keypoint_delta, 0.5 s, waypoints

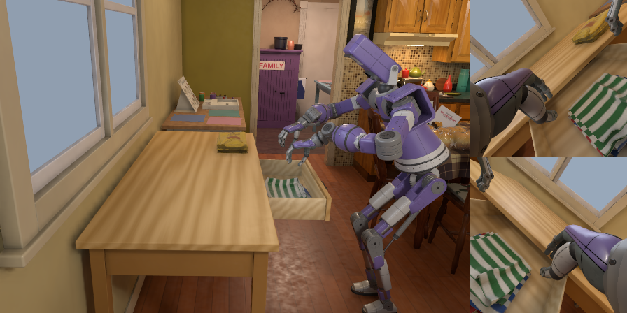R 293 567 2015, -25 96 -9, -91 -26 -31, 30, tips 15 24 125, 21 69 126, 4 69 126, -13 70 122. L 296 566 1733, -25 97 8, 92 26 -28, 30, tips 15 -24 124, 21 -70 125, 4 -70 125, -13 -70 122. Base. Camera 1450, 1 30 95, 100 -2 0

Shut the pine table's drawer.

R501500500501502501493498498t500502500i500500500m500500500r500500500 L501501500502500499494497501t500500500i500500500m500500500r500500500 B510517500
